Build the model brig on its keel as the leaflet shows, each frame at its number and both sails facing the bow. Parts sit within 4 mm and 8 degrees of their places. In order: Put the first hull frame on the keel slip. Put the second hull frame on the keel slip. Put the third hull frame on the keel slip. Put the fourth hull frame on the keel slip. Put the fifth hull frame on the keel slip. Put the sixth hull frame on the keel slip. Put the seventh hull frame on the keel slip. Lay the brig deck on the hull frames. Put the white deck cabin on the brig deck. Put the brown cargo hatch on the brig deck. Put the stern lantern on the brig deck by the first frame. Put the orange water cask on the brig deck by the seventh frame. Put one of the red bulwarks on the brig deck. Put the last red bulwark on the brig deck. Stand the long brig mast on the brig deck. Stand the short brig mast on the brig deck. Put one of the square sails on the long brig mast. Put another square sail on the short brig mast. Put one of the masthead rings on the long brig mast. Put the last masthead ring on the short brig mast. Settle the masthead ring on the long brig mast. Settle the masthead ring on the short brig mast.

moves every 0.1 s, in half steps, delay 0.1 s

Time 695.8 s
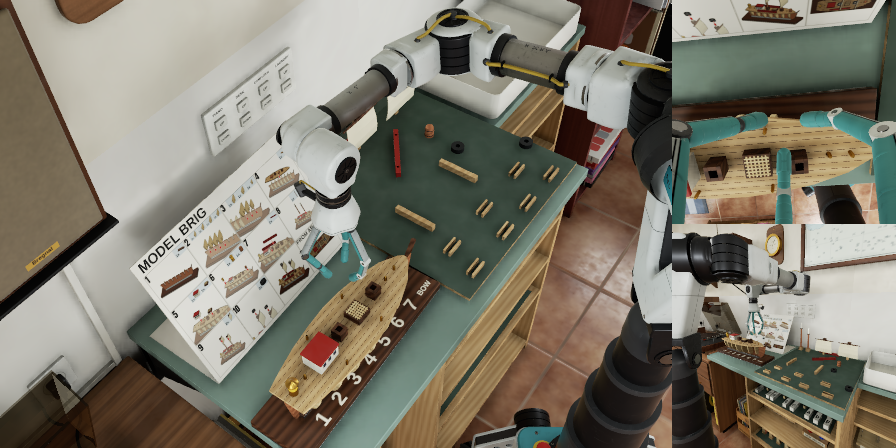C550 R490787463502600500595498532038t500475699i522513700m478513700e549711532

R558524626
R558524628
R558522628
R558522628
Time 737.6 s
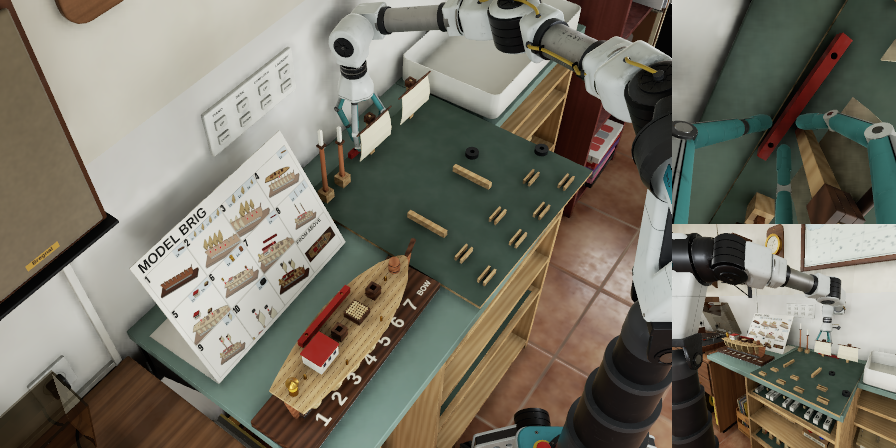C550 R499820577505600496578493438029t500479699i518511699m482510699e576720551

hold
hold
hold
Rt500502500i498499500m502499500
Rt500504500i496497500m504498500
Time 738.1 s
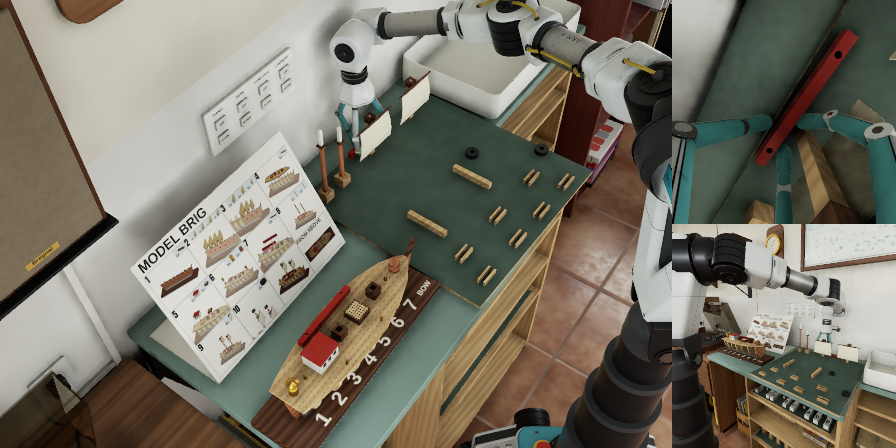C550 R499821577505600496578494438029t500479699i518511699m482510699e576721550

Rt500504500m504498500
Rt500504500i496497500m504498500
Rt500504500i496498500m504497500
Rt500499500i496497500m504497500
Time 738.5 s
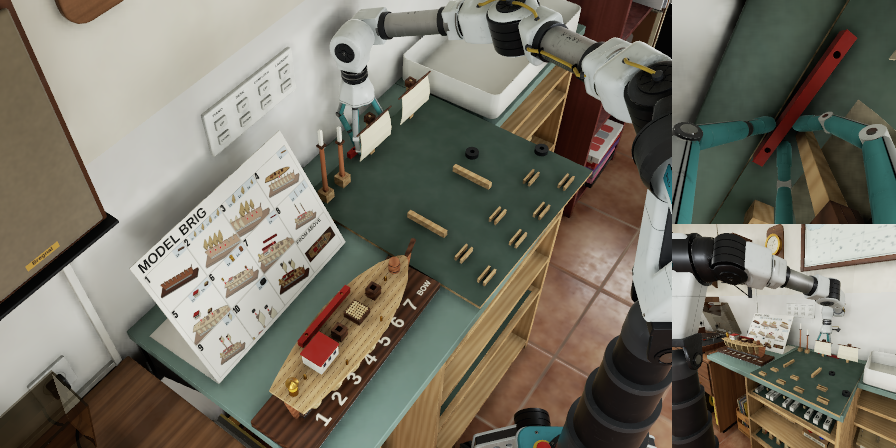C550 R499821577505600496578494438018t500485699i513508700m488507699e576721550

Rt500499500i495497500m504497500
Ri495497500m499500500
Ri495497500m498501500
R502498496i495496500
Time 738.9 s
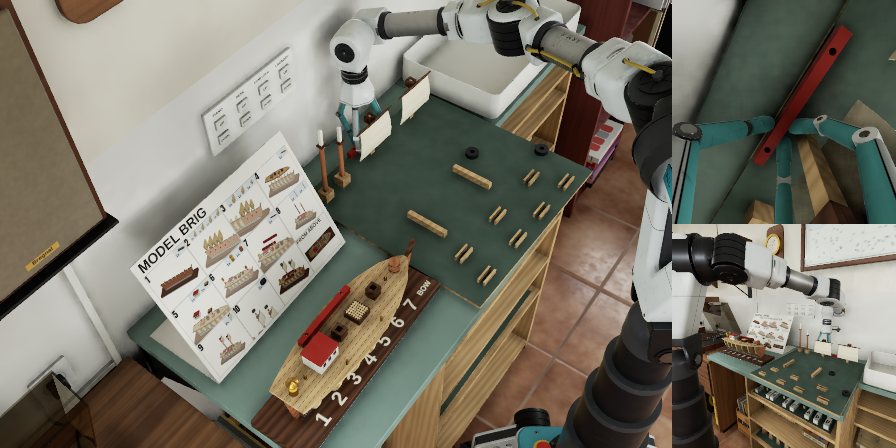C550 R499821577505600496578494438014t500483700i508506700m489506700e576721550

Ri495496499
Rt500504499i495496498m505497499
Rt500509497i490493495m511493496
Rt500514495i484489492m517490493
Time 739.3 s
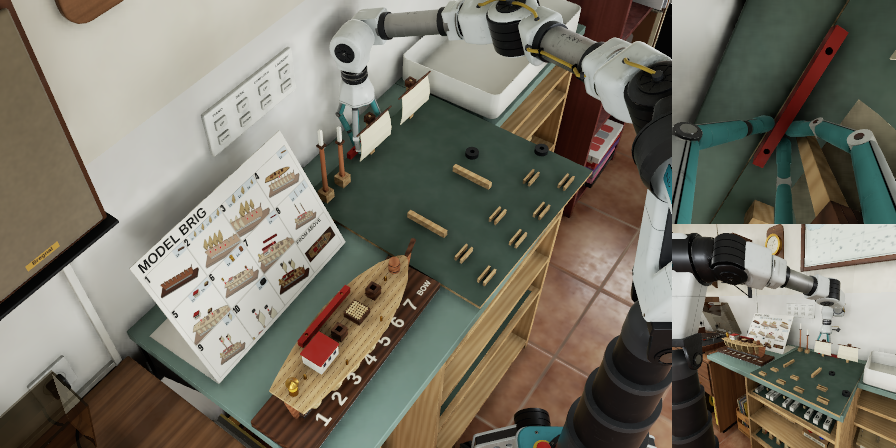C550 R499822577505600496578494438010t500483700i504505700m491505699e576721550

Rt500515495i485489492
R502492498t500515495i486488492
R502486498m514492494
R502480498
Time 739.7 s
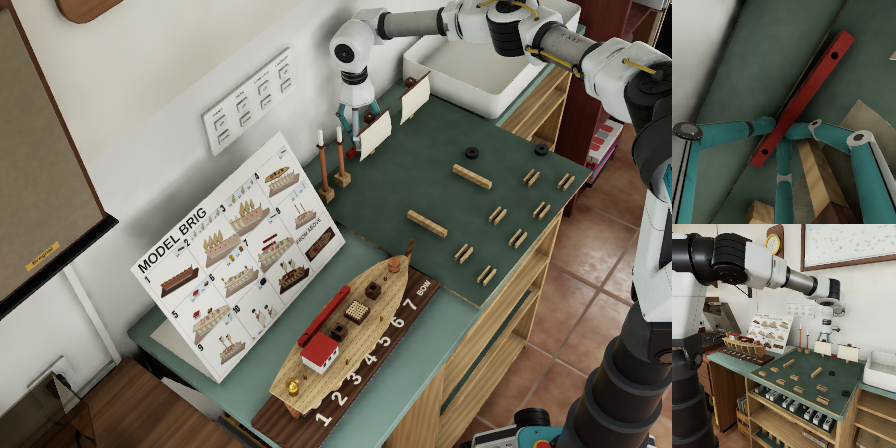C550 R499821577505600496578494438006t500484699i502504699m494504698e576721550

R502474498t500514496
R502468498
R500458498
R498448500
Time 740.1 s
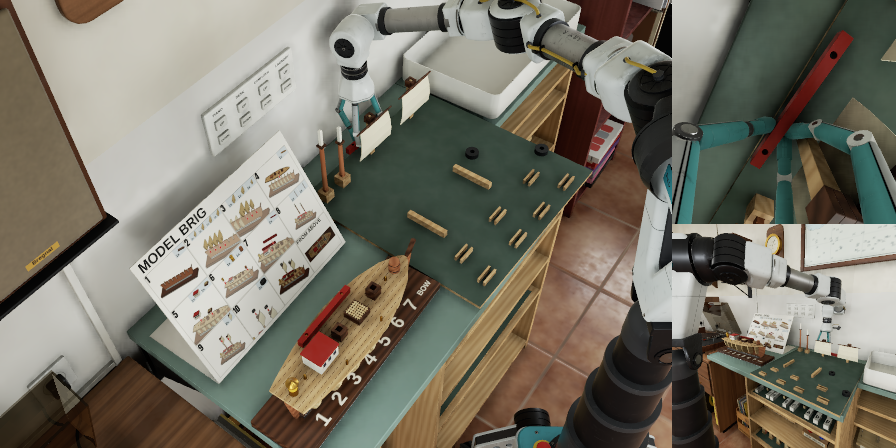C550 R499818578505600496578494438006t500484699i502504699m494504698e577719551

R498438500
R500430502
R498420502
R498412502i487487493m513492494
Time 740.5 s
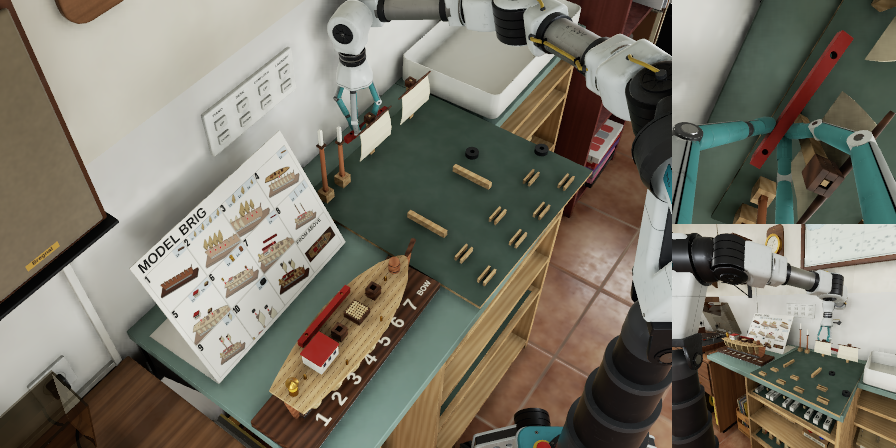C550 R498808578505600496578494438006t500484699i502504699m494504698e578716552

R496406502
R498406502
R498414502
R500440500
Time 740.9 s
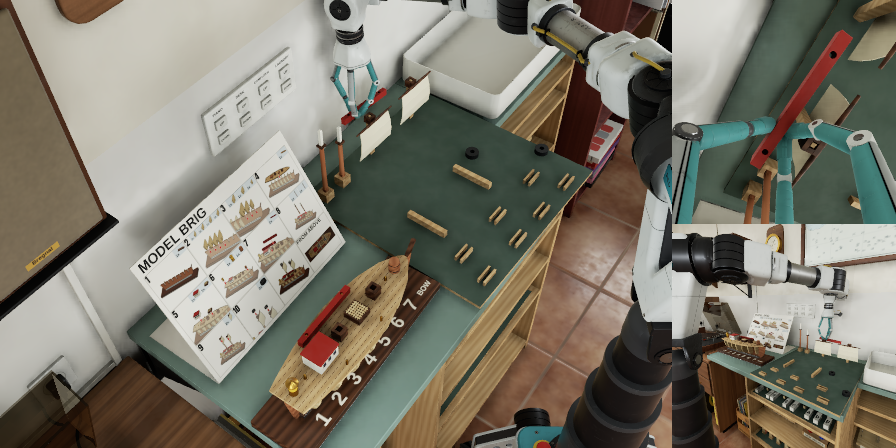C550 R497792579505600496578494438006t500484699i502504699m494504698e579709554

R500466498
hold
hold
hold
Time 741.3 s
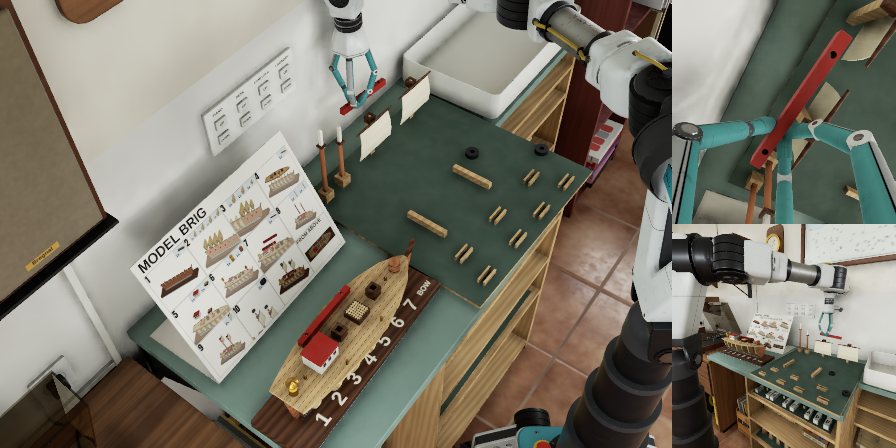C550 R497789579505600496578494438006t500484699i502504699m494504698e579708554

hold
hold
R504496496
Ri488486493
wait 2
R511496473
R519494446
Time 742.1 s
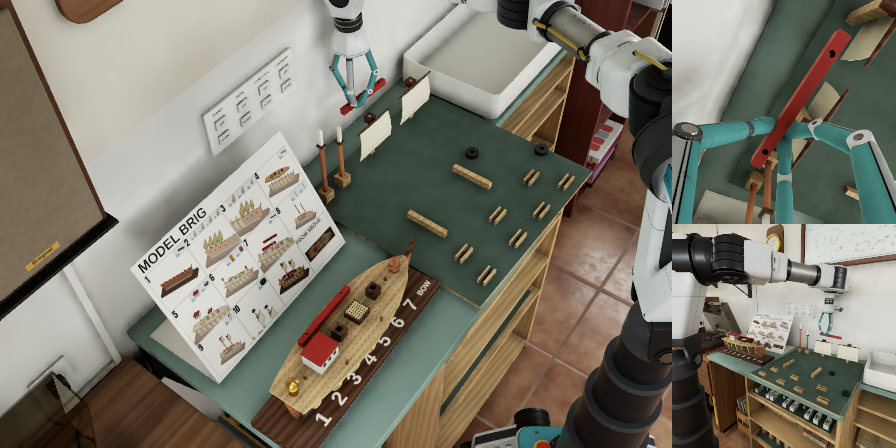C550 R497788579505600496578494438006t500484699i503504699m494504698e579708554

R529488410
R533482387
R529476368
R524474358500498500500e523490508
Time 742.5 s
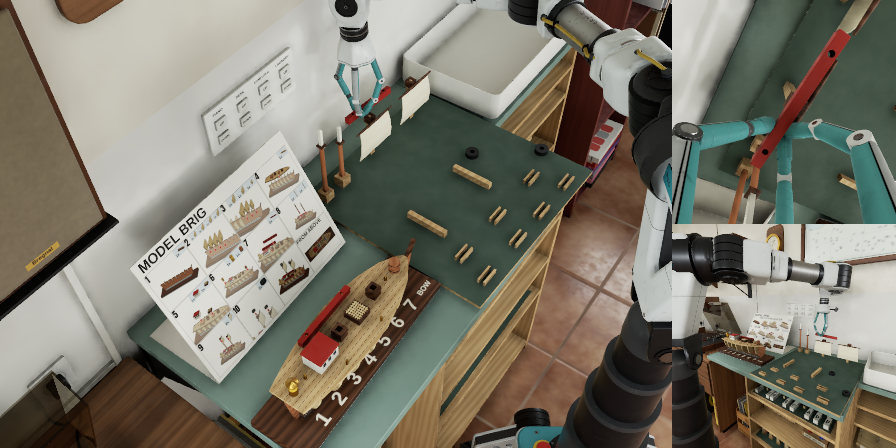C550 R500788568505600496578494438006t500484699i503504699m494504698e586707556

R519474353502496500500e514488505
R517478353502494500500
R513482351502494500500
R511484350502494500500
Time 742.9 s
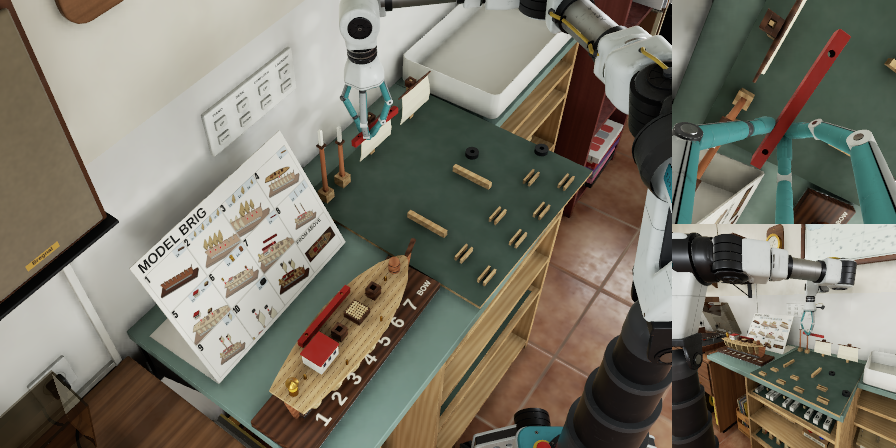C550 R503784545504600498579496439006t500484699i503504699m494504698e589705558

R509486350502494500500
R509488350502494500500
R509492350502494500500
R509494350502494500500
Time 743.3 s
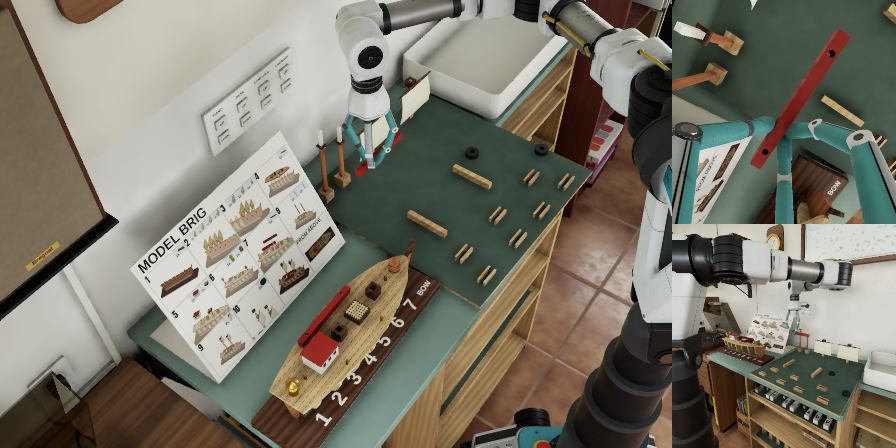C550 R505782521504600500581497441006t500484699i503504699m494504698e584706556

R507496352502494500500
R507498352502494500500
R505500352502494500500e422510456
R505502350e419508450
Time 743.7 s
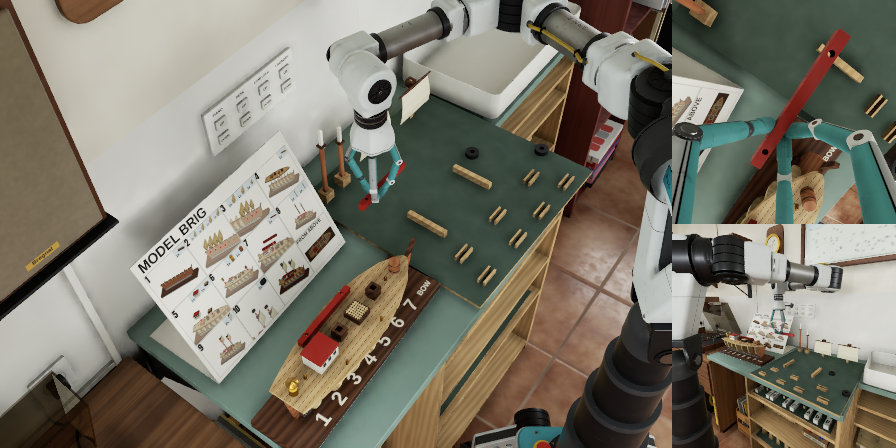C550 R506782495503600502583498445006t500484699i503504699m494504698e570709549

R503504350t500515495i489486493
R503504352500498500500
R501506351
R498506353
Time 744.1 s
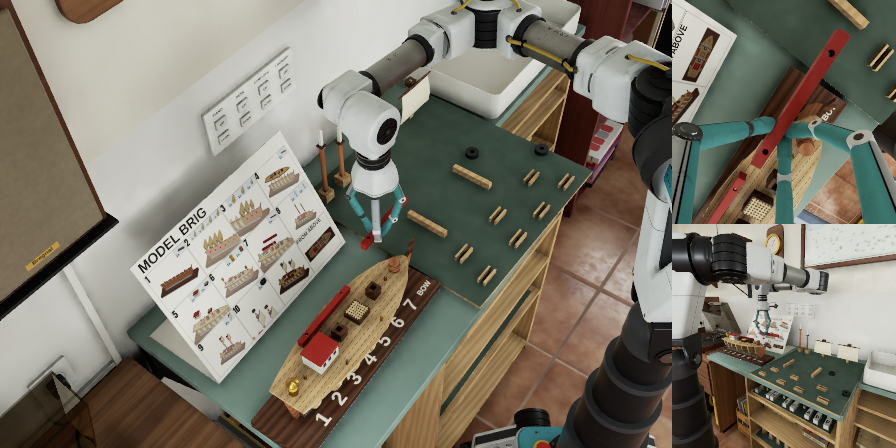C550 R506783474503600502584499446006t500484699i503504699m494504698e558710541

R494508353
R490510352
R484512354
R478514355
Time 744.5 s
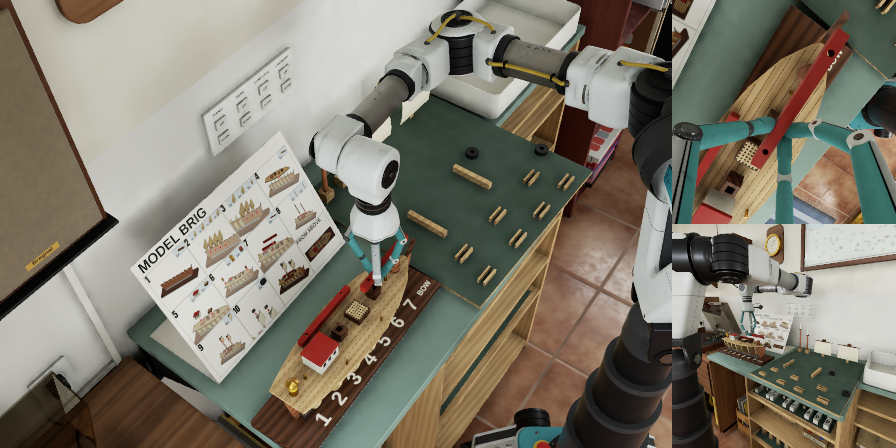C550 R505784450503600503584498446006t500484699i503504699m494504698e544713526

R467516364e435510389
R460520377
R455520405
R461516432
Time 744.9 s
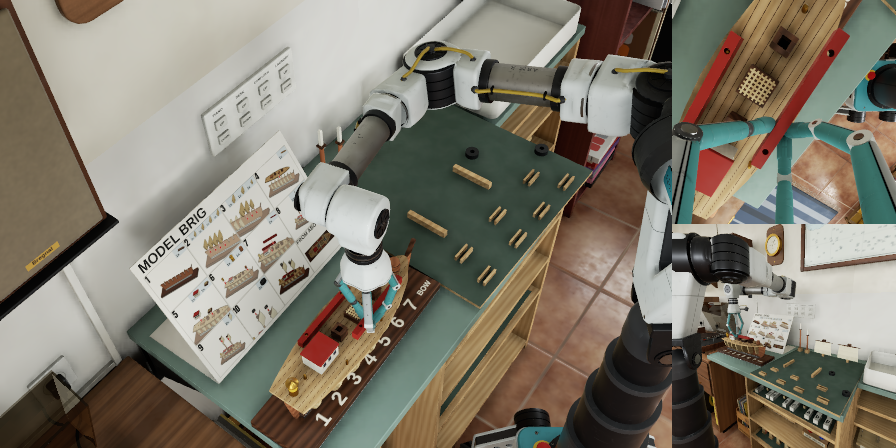C550 R499788425504600503584498446006t500484699i503504699m494504698e530716503

R474510461
hold
hold
hold
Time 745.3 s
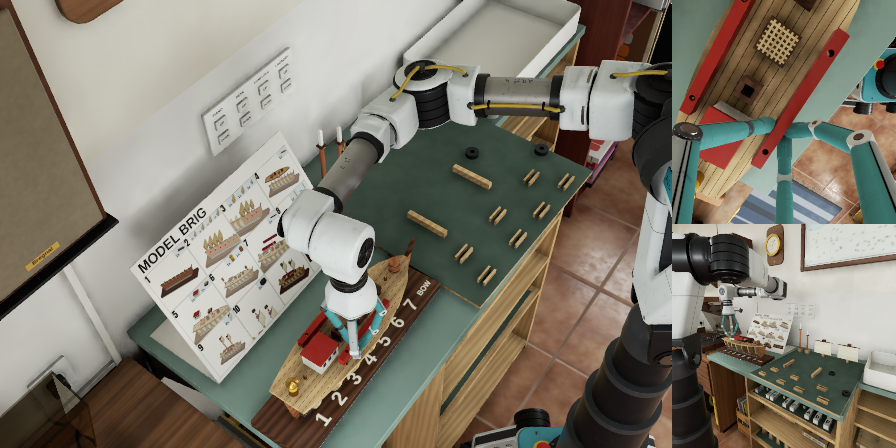C550 R495790419504600503584498446006t500484699i503504699m494504698e528716498

hold
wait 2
R502498500
hold
hold
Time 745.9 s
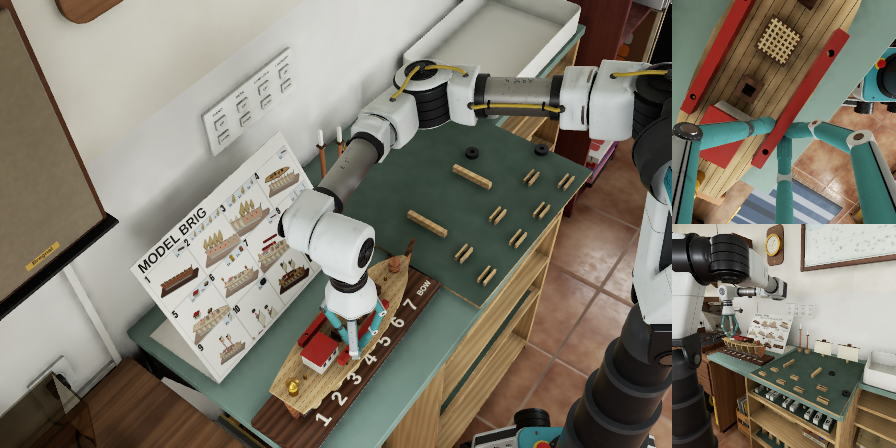C550 R495790419503600502584498446006t500484699i503504699m494504698e529716498

hold
R502500496504502502500
R503502494508504505500
R503506494508504505500
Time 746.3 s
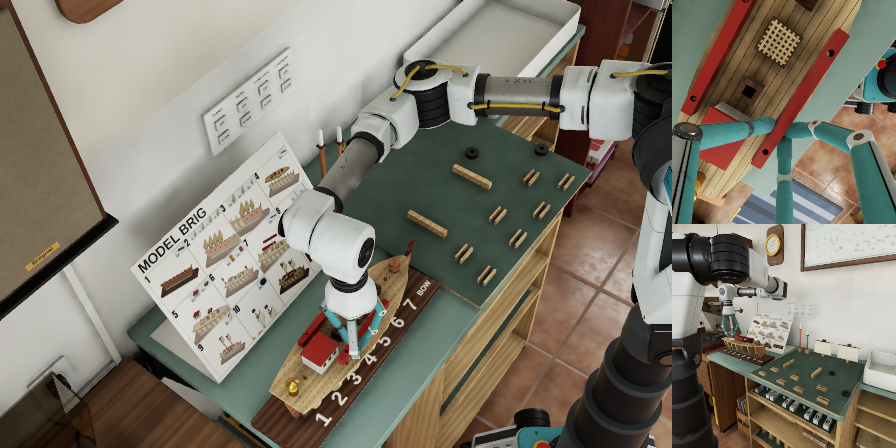C550 R495790419503600503584499446006t500484699i503504699m494504698e529716498

R503510494
R502512496502502502500i490485493
R502512498
R502510498
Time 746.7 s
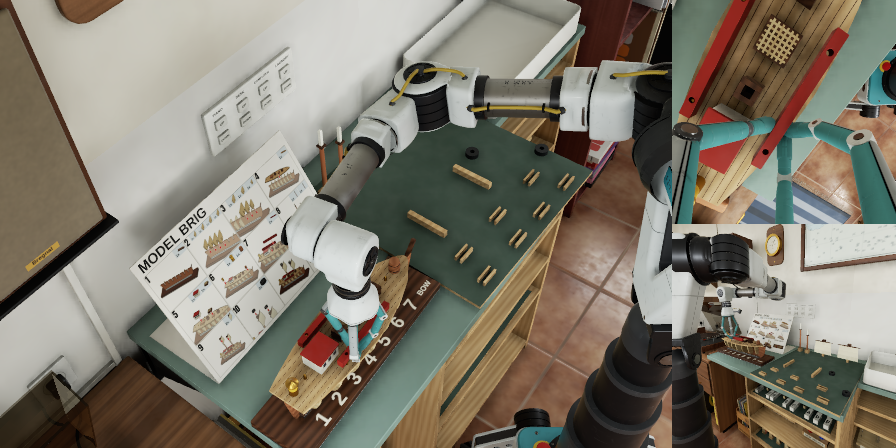C550 R494792419501600506583502444006t500484699i503503699m495504698e528717497

R502510498
R502512498
R502514498
R502514498
